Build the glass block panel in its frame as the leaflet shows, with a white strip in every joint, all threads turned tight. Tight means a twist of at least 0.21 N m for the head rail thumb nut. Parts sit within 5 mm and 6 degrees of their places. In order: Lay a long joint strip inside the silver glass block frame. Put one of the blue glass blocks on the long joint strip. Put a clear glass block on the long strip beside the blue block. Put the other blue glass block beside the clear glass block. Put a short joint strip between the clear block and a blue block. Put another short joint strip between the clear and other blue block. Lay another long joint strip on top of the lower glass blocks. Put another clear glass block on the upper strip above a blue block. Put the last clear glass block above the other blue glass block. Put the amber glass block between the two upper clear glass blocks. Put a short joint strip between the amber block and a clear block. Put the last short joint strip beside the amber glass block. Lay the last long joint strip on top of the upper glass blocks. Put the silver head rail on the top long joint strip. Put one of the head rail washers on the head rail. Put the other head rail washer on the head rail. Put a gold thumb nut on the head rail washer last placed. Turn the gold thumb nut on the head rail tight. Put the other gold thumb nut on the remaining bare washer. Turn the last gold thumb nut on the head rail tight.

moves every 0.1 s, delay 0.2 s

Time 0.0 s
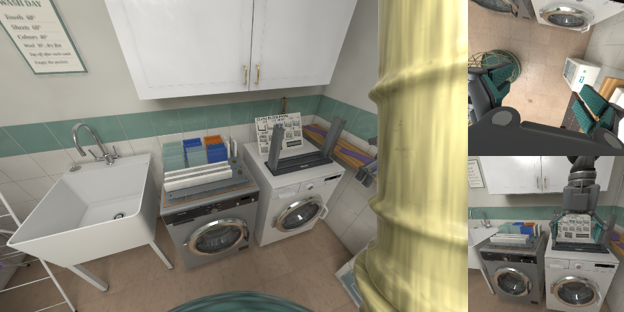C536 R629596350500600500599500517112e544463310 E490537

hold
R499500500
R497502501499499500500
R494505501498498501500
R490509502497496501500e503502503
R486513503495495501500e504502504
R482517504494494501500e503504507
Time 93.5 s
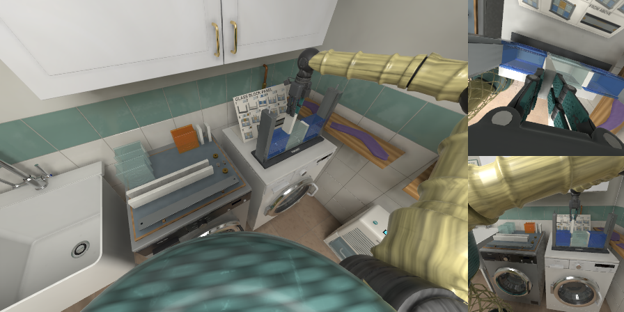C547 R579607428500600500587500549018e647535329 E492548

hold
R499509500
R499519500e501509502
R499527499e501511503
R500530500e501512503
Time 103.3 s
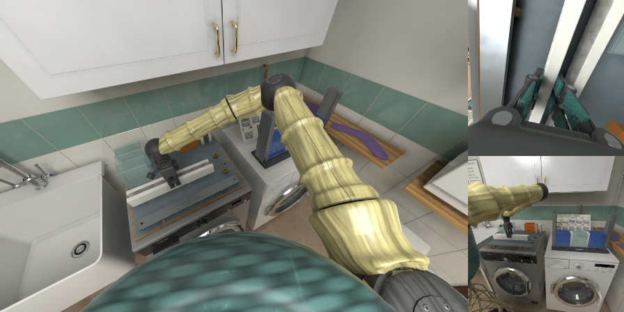C547 R430658359499600501452498587019e542552373 E492548

R549481501503499502500e551478498
R552483501504500502500e553480495
R552483502504500502500e556482493
R552483502504500502500e556483490
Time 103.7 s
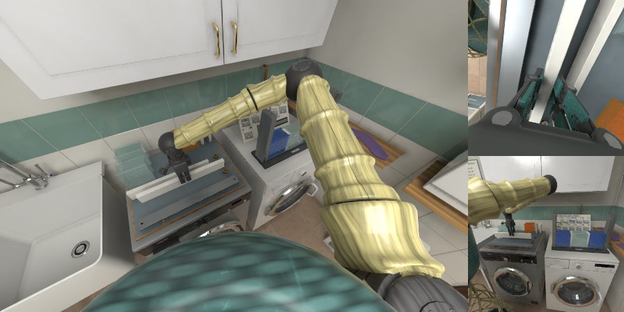C547 R445651359496600506451493587019e557545372 E492548

R552483503504500502500e557484487
R552483503503500502500e558485483
R553484505503501501500e559489481
R553485505504501501500e560492478
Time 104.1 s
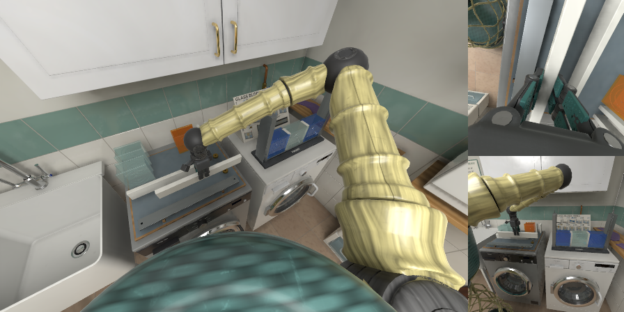C547 R471642360491599513451484586019e589536365 E492548

R552486507504500502500e560494474
R552487508504500502500e561496470
R552487511504500502500e559501467
R552489513504500502500e561505463
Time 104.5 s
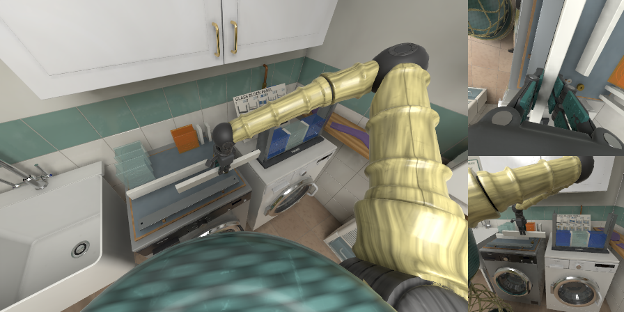C547 R494636362488597519452478585019e616534353 E492548

R550490516505500502500e557507461
R550491518505500502500e556510458
R549491520505500502500e552513457
R550493522505499502500e548515455
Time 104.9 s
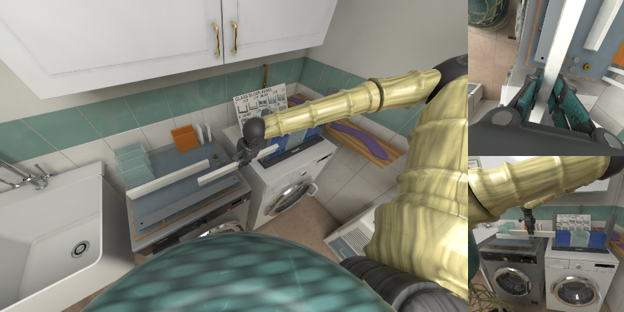C547 R517631368484595526453470583019e641537336 E492548

R549493522505499502500e543518455
R548494523504500502500e539520456
R547494524505500502500e536521456
R548495525505500502500
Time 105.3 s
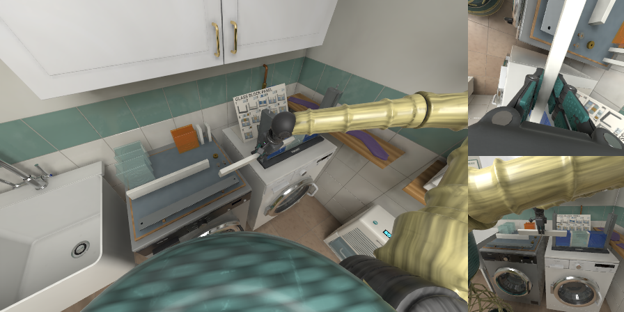C547 R539628377481593532453463580019e661545315 E492548

R548496525505500502500
R547496525504501502500
R547496526504501502500
R546496527505501502500
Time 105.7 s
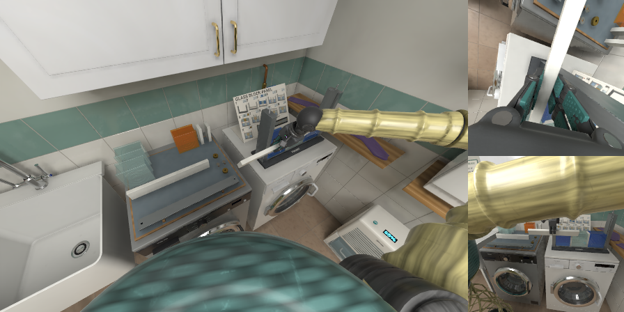C547 R560626388477590538454456577019e672554298 E492548

R545497527505501502500
R545497528505500502500
R544497531505499502500
R542497532505499502500
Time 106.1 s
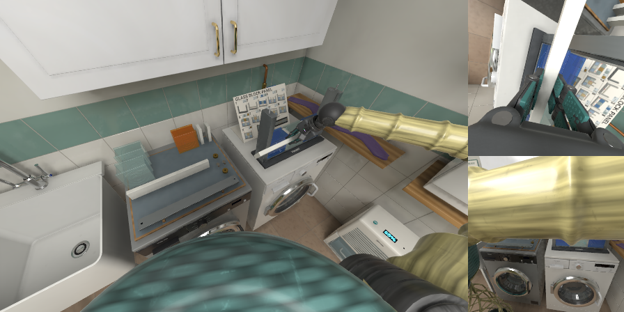C547 R581625400474586544456449574019e678560286 E492548

R536497530504499502500
R530498528503499501500
R521498522
R514498515501500500500
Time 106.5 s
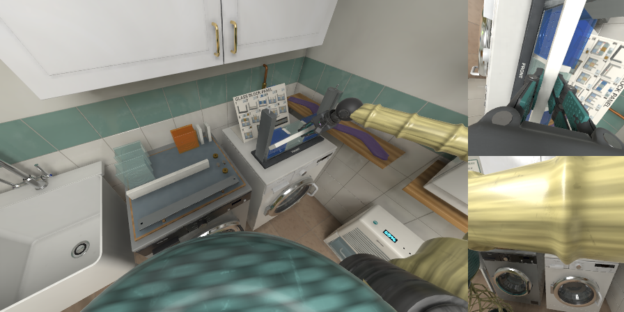C547 R599624413470582548457443570019e679562284 E492548

R506498506
R501498501
Re500505501
hold
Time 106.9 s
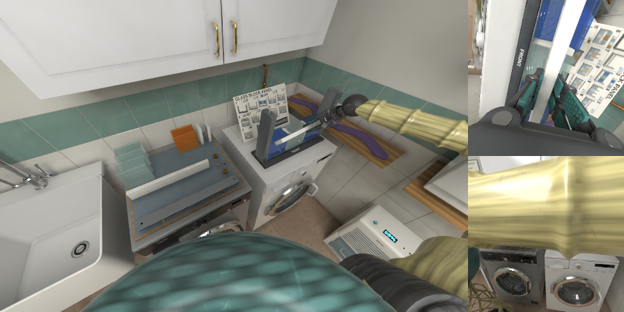C547 R605624419469582549456442569019e678561285 E492548

hold
hold
hold
hold
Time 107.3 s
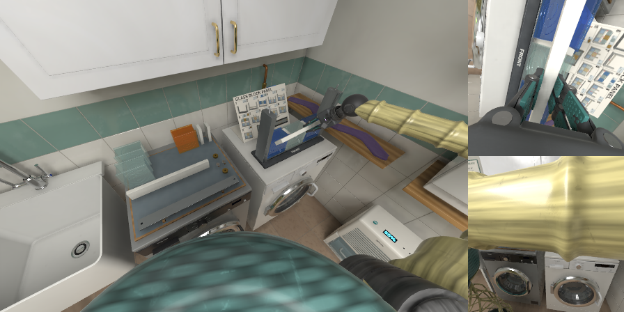C547 R604624419469582549456443569019e678563285 E492548

hold
R498499499
hold
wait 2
R497499505
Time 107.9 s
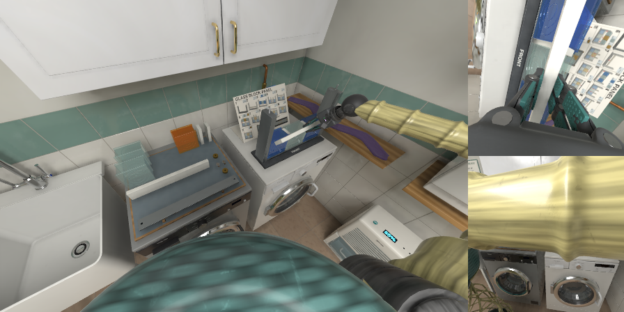C547 R604624419469582549456442569019e678563285 E492548

R494500511
R494501512
R497500510
R499499506500502500500
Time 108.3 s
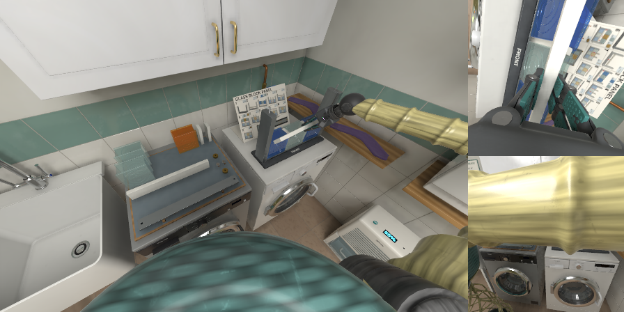C547 R603624422469582549456443569019e677561287 E492548

R498499505501503500500
R496499506501503500500
R495499505500503500500
R497499503
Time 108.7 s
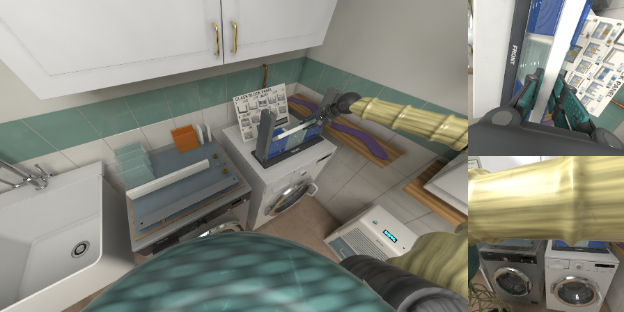C547 R602625425471582550459442570019e675559292 E492548

hold
R499498499
hold
R498499501
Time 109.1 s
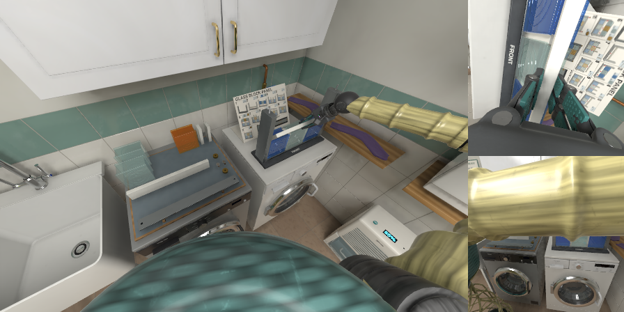C547 R601625426472582550460442571019e675559293 E492548

R495499507
R491499514
R487499519
R486500520
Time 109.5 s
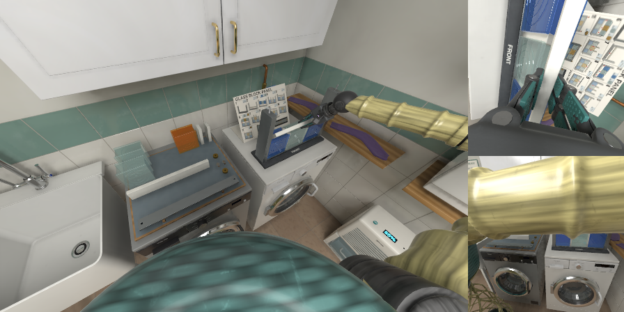C547 R599625430471582550460442571019e673557297 E492548

R489500517
R492502512
R495505507
R497506504500500500540
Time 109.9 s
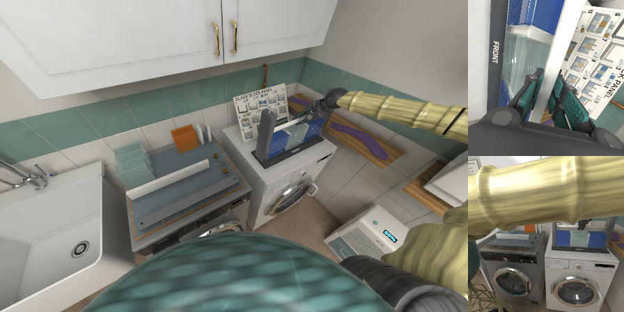C547 R595626437472582550460442571019e669554305 E492548

R498502502500500500540
R498498500501500500540
R499498499501500500540
R500498499500500500540
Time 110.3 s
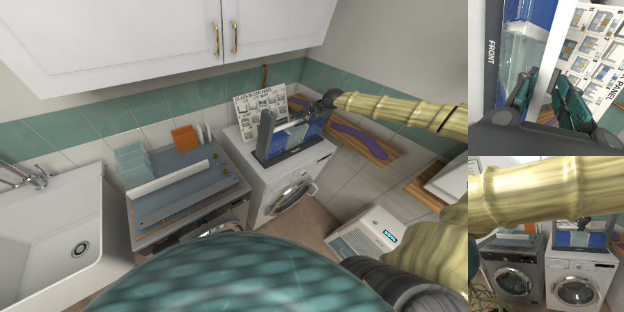C547 R594627438472582550460442571060e668553307 E492548

R500499500500500500537
R499499500
hold
hold
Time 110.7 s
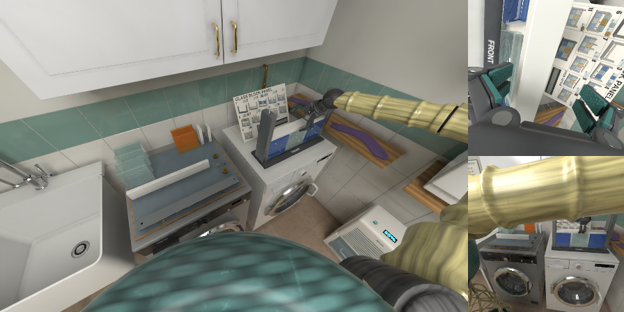C547 R594627438471581550460442571112e668553306 E492548

hold
R499499500
hold
R499498500
R498498502
R496498505
R495499506
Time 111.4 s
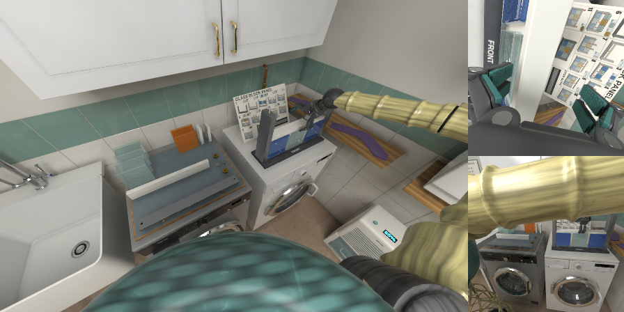C547 R594626439471581550460442571112e668553307 E492548

R495499506
hold
hold
hold
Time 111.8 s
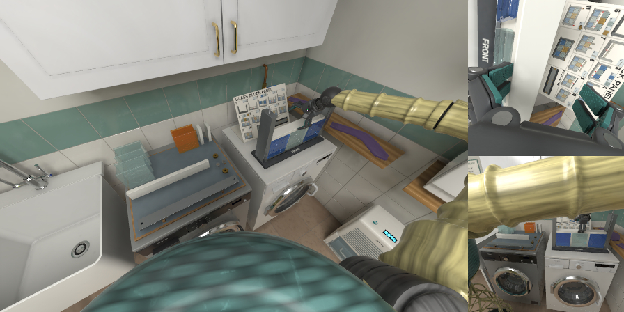C547 R593626441472582550460442571112e666552309 E492548

R499500500
hold
hold
R501492496
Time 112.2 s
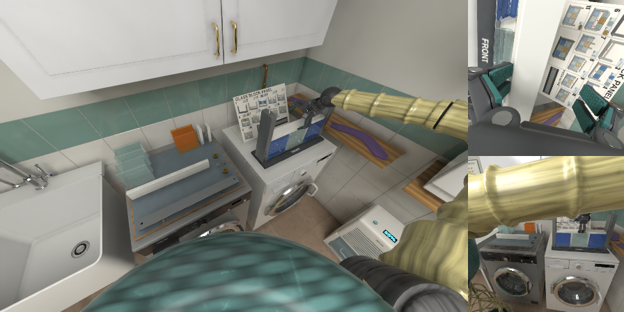C547 R593626441472582550460442571112e666552309 E492548

R502484492
R499478488500500499500
R492477485501500499500
R479475480502500499500e505498490
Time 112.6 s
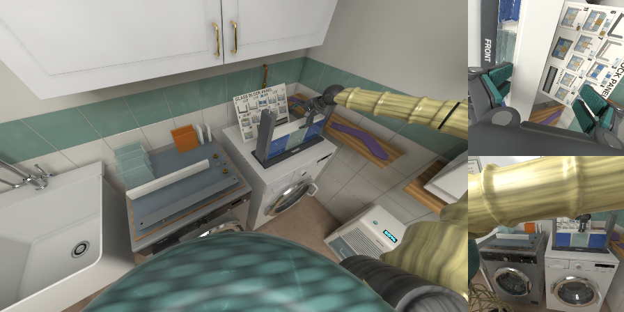C547 R593621438472582550460442571112e668551306 E492548

R469475475502501498500e503496493
R462475473502501497500e500493498
R458478472502501497500e497489502
R457479472502501498500
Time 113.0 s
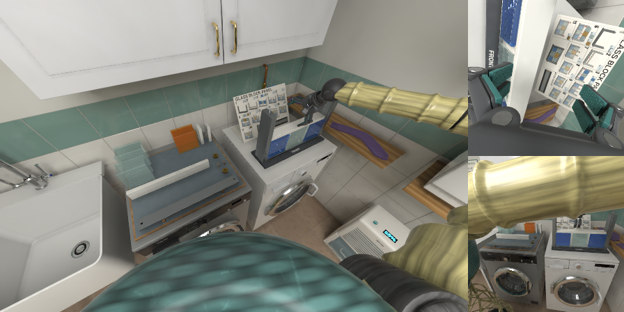C547 R581610428475581553459441570112e669549303 E492548

R458480472501501498500
R457481471500501498500
R456483471500501497500e488483514
R455487471500501497500
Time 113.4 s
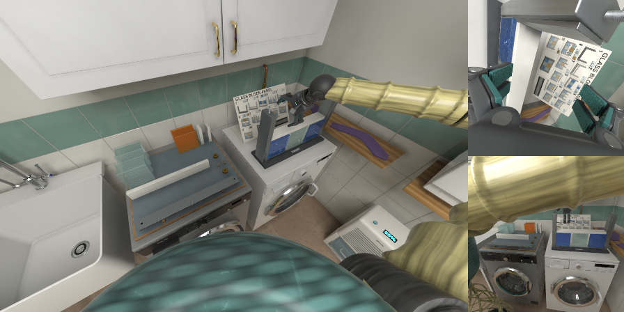C547 R563601416479580556458441569112e666542306 E492548

R454492472500502497500
R452498474500502497500
R451504476500502496500e469478532
R451510478499502496500e463481536
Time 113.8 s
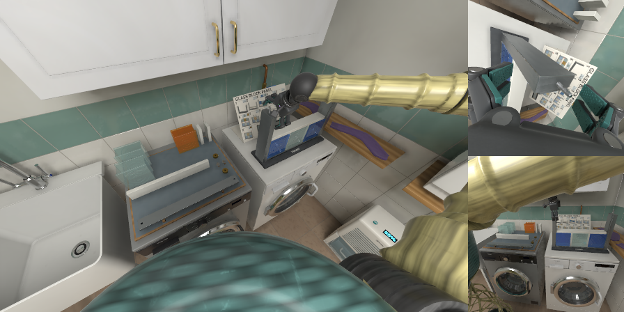C547 R543598404484581557458442570112e657533316 E492548

R451514481499502496500e456480539
R451517484499502496500e452482540
R450518485499502497500e448485539
R451518486499503497500e445488538
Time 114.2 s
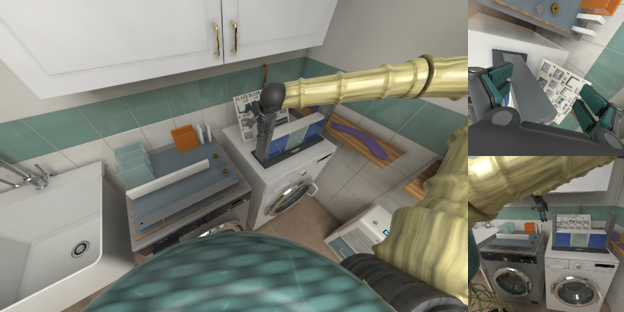C547 R521604396492582557457446572112e638524333 E492548

R450517487499503498492e440492537
R449518489498503498500e440494534
R449517490497504498500e439497531
R449515490497504499500e440500527
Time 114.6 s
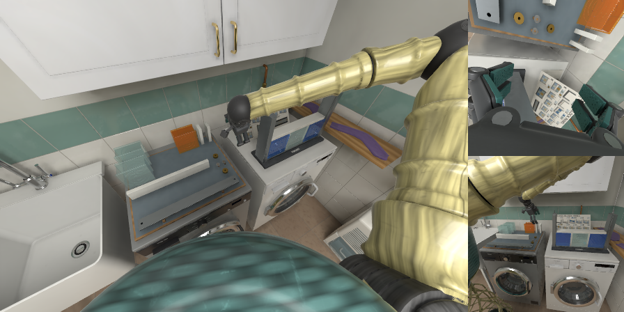C547 R500612391498583555458449575103e613520349 E492548

R449515490497503499500e441504524
R450514491496502499500e443505520
R449514491495502499500e444506517
R448513491495502499500e444509514
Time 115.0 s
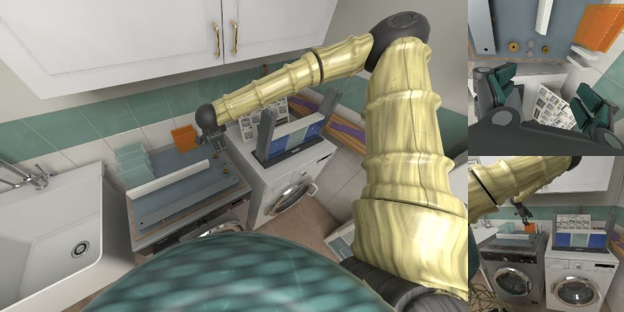C547 R477619387502586551462454580104e587521360 E492548

R448512490494502499500e447512512
R448511490494501500500e448512509
R448511490494501500500e450512507
R448510491494500499500e450515505
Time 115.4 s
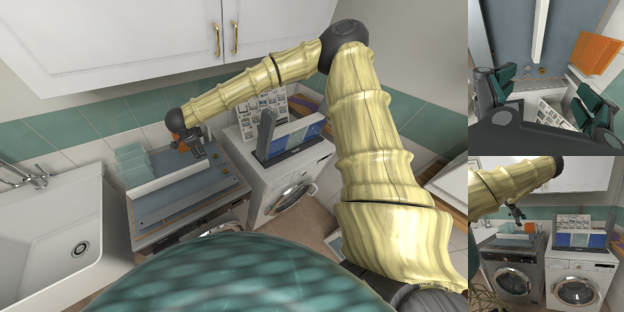C547 R455624383505590543463462585104e563526366 E492548

R448509491494500499500e452516503
R447508491493500500500e453517501
R447508492493499500500e453518499
R448507492493498500500e454519497
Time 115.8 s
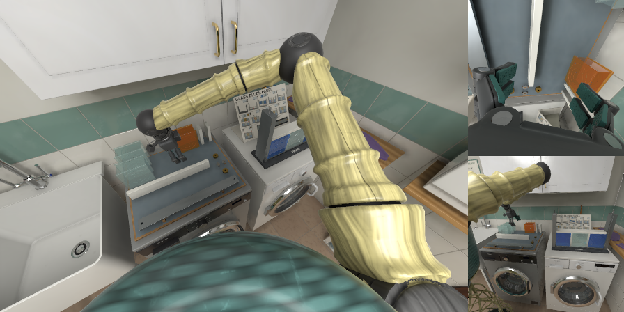C547 R431629379507594533464472589104e540533368 E492548

R448507492492498499500e454521495
R447505493491497499500e455524494
R446505493491495499500e453524491
R446504493491494499500e452525488
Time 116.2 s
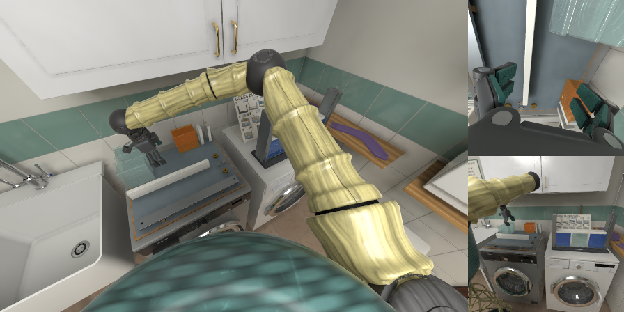C547 R408631376508598521460484590104e519542366 E492548

R448503493491494499500e452524485
R453502494493495499500e455521483
R459502495495497500500e461518483
R470501497
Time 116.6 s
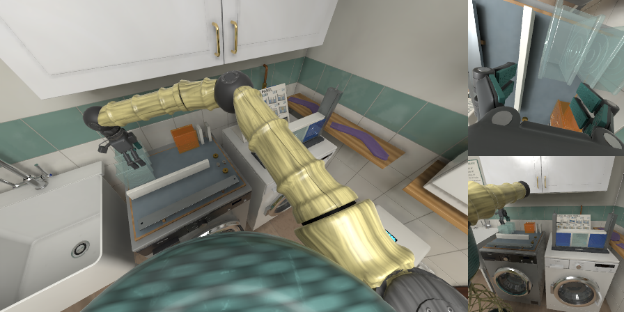C547 R385633373510599507453498588104e498552360 E492548

R480501498500499501500
R490500499
hold
R501499501
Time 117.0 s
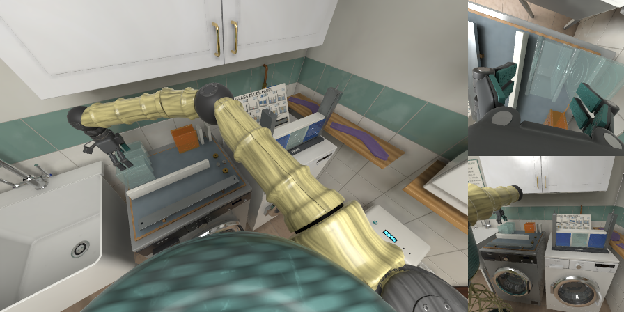C547 R375633372509599505451500587104e488556355 E492548

R501499501500500500500
hold
R500501500
R500507500
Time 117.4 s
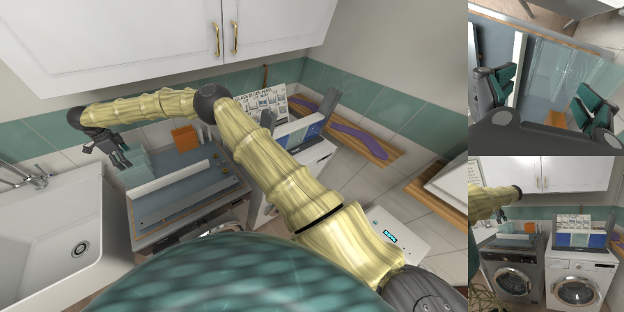C547 R375633372509599505451500587104e488555355 E492548

R500514501
R500520501e499514501
R500523501
R500525500
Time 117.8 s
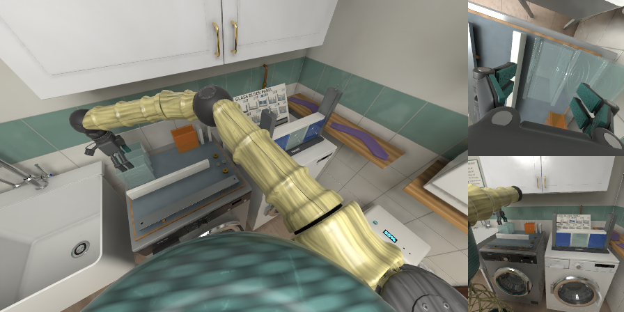C547 R375639373509599505451500587104e488559355 E492548

R500523500
R500518499
R500513500e500509500
R501507500e501506501
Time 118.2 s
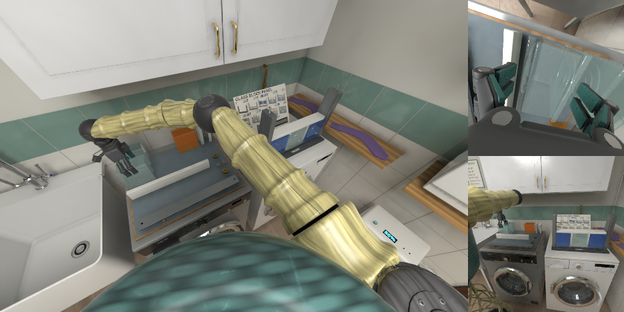C547 R375648373509599505451500587104e487563355 E492548

R501502500e501503501
hold
R500500499500500500466
hold
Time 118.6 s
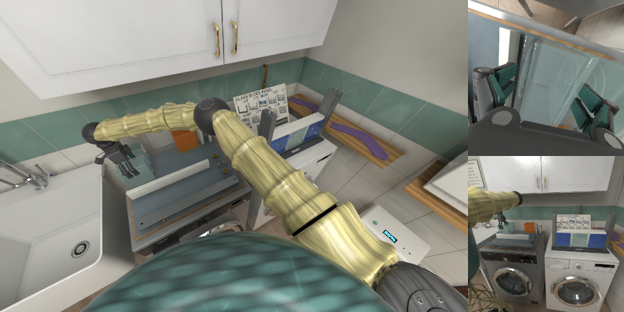C547 R375650373509599505451500587104e487566355 E492548

hold
hold
hold
hold
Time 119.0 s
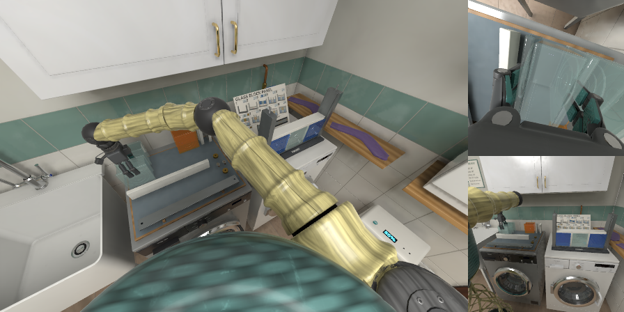C547 R375650373509599505451500587080e487566355 E492548

R501493500
R503484501
R511474502
R520468503e521479511
R534465507e535480518
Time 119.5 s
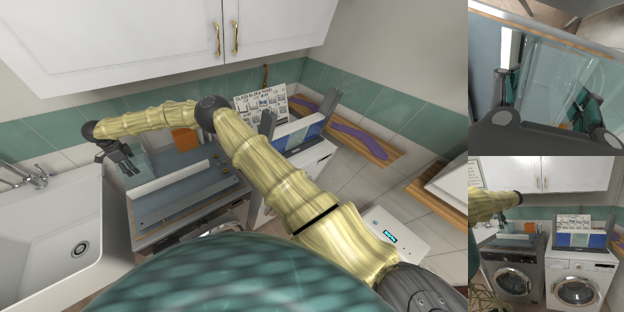C547 R378646373509599505451500587080e490562356 E492548

R545469510
R552475512
R554481510e551481518
R554485509e552486516
